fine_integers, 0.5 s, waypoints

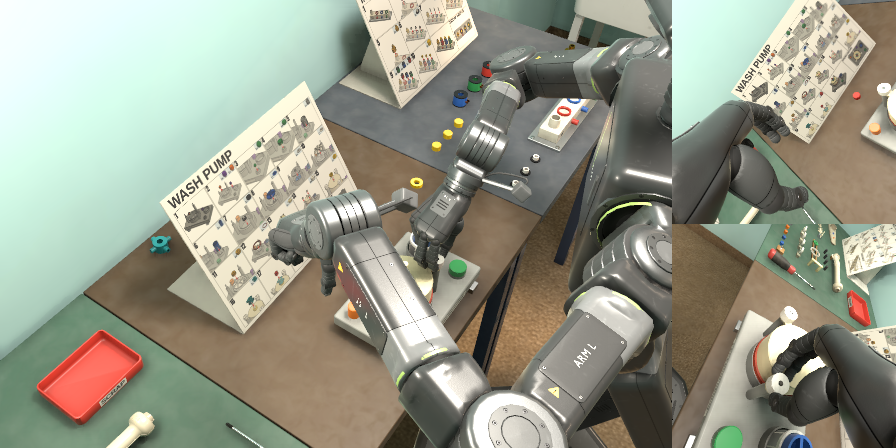R 280 1 950, 0 0 -100, 44 90 0, 17, tips 13 29 124, 24 62 125, 7 62 125, -9 41 57, -21 41 52. L 421 250 1143, 1 0 -100, -77 64 0, 62, tips 15 -8 124, 24 -85 125, 7 -85 125, -10 -41 66, -22 -39 60. Base. Camera 170 861 1927, 23 -65 -72, -94 -34 1
28012,88,94997,-7020,-30594,5,1734,1346,2942,12428,2397,6190,12539,665,6161,12516,-947,4106,5683,-2133,4073,5171,42130,25046,114279,-13274,28414,-8,6211,1512,-803,12447,2375,-8542,12502,671,-8487,12492,-1013,-4054,6620,-2152,-3905,5954,0,0,0

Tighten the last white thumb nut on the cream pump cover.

27841,190,95005,-19946,-24258,1,245,1839,4220,12031,2286,5624,12392,638,5583,12297,-1028,4276,5578,-2098,4072,5176,42105,25053,114292,-13272,28415,-16,6240,1517,-815,12443,2374,-8561,12502,670,-8505,12495,-1015,-4053,6633,-2131,-3915,5950,8,1,-1
